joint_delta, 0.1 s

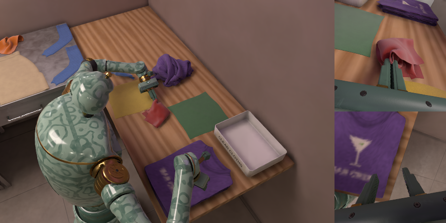R joints 70 86 -39 138 129 -115 58, 393 -349 987, 27 0 -96, 49 -86 14, 50. L joints 57 66 -61 90 161 -76 -71, 485 258 848, 2 -89 -45, -100 -2 0, 3. Torso joints 235. Base. Camera 106 -721 1984, 27 59 -77, 89 -45 -3

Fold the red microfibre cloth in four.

L500501501498502497500517 B500500500
